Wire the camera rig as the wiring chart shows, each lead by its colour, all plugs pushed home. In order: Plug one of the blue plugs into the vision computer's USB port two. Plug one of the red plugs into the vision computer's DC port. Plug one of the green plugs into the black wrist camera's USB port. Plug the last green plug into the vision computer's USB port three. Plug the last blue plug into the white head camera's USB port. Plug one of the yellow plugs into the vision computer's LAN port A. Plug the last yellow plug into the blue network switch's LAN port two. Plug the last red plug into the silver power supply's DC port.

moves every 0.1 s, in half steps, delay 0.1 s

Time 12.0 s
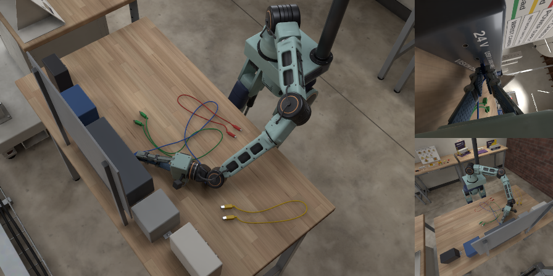C558 R452852449406506534495400503009e578798464

hold
hold
R485498493
R494498499
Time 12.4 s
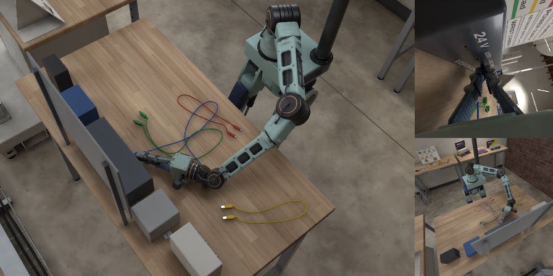C558 R451852449406506534494400503009e579798464

R496500501
R496500501
hold
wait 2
R498500501
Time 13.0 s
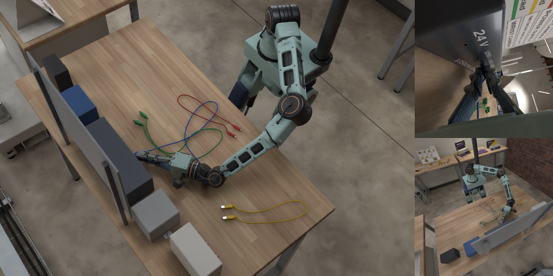C558 R451852449405506532495400503009e580798464

R501500504
hold
R502500503
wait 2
R501500502500502500517
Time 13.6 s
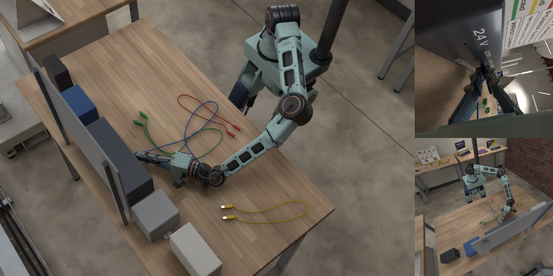C558 R452852449405506531495400503009e581798464

hold
R509498499
R518498494
R530496491
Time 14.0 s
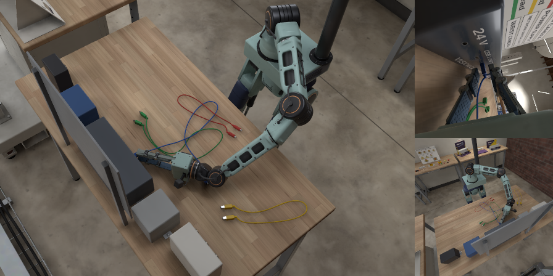C558 R453851449405506532495400503026e582798464

R536492489
R524494492
hold
hold
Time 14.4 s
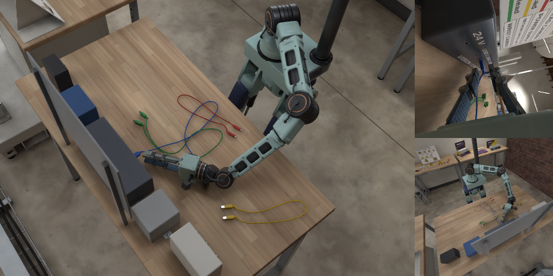C558 R458850447405506532495400503026e585796464

R500500500
R503496500499500498506
R516482506500496493500
R533466511499492486500
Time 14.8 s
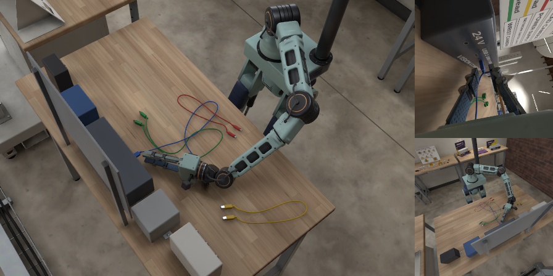C558 R460849448405509531492400503032e588793464

R552460517497486475496
R559466524494482465500
R561474530495478459500
R558480530496476456500
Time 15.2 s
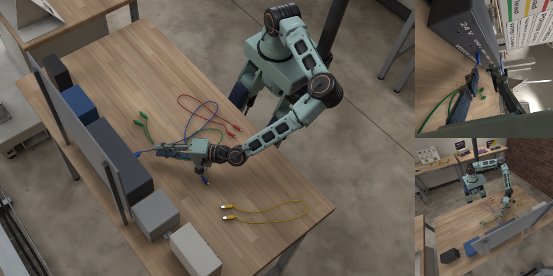C558 R472841452407532516468405504028e603768469

R555484529496476456500
R550488528497476455500
R545492529497476455500
R543492528496474454500
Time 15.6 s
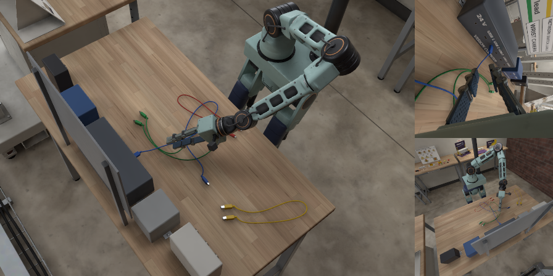C558 R483839458421562498439421497028e603739480

R541494527496472454500
R539496526498472457500
R528496519498478467500
R518494512499486478500
